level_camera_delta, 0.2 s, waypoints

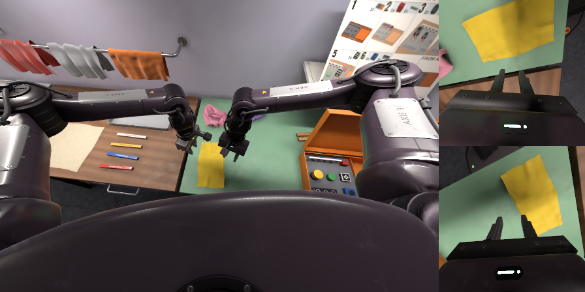R 47 593 261, -9 99 -15, -91 -2 42, 40. L -121 590 300, 1 100 -1, -41 0 -91, 30. Base. Head -6 62. Camera 708, 0 88 47, 100 0 0

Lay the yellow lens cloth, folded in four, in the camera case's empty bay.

R490505502498530502500 L497501493501489502510 B500500500
